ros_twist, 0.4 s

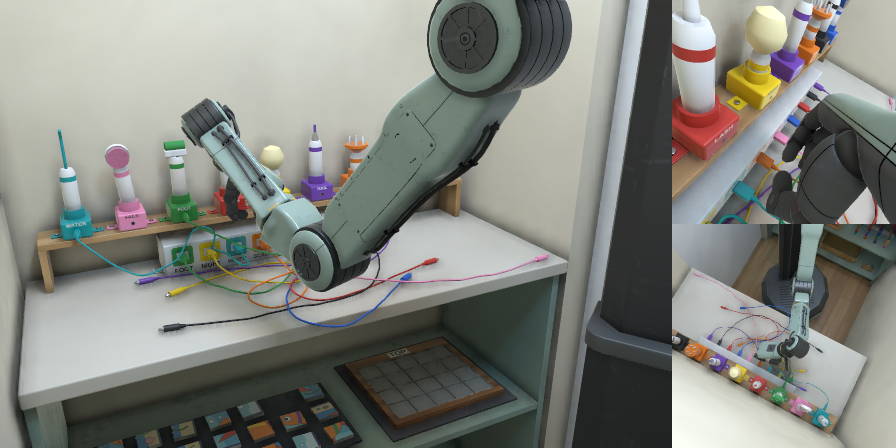R 656 -240 116, 25 -3 -97, -38 -92 -6, 4, tips 23 40 128, 24 74 130, 8 52 90, -13 48 80. Base. Camera -127 633 533, 51 -79 -35, -84 -54 -2

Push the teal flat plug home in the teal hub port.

twist: {linear: {x: 0.013, y: 0.027, z: -0.087}, angular: {x: -0.02, y: -0.02, z: -0.41}}
gripper: {position: 0.005}
thumb: {thumb_x: 0.000, thumb_y: 0.000, thumb_z: 0.000}
index: {index_x: 0.000, index_y: 0.000, index_z: 0.000}
middle: {middle_x: 0.000, middle_y: 0.000, middle_z: 0.000}
ring: {ring_x: 0.000, ring_y: 0.000, ring_z: 0.000}
cmd_vel: {linear: {x: 0.000, y: 0.000}, angular: {z: 0.000}}
